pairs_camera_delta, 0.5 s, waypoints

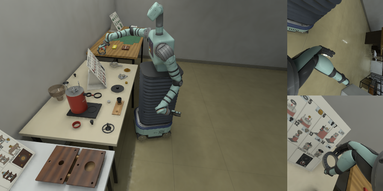R -469 -479 1715, -5 78 62, -100 -2 -6, 51, tips 12 5 104, 18 68 105, 3 68 105. L 333 171 1399, 96 16 -23, -18 -31 -93, 81, tips 13 10 103, 18 -89 104, 3 -90 105. Base. Camera 1633, 5 -78 -62

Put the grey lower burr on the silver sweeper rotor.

R: position x=-2 y=-44 z=-160 rotation rx=+0.3 ry=-12.6 rz=-10.4 grip=-15 thumb thumb_x=+1 thumb_y=+15 thumb_z=-1 index index_x=+0 index_y=-10 index_z=-1 middle middle_x=+0 middle_y=-5 middle_z=-1 | L: position x=+0 y=+0 z=+0 rotation rx=+0.0 ry=+0.0 rz=+0.0 | base forward=+0 left=+0 turn_left=+0.0
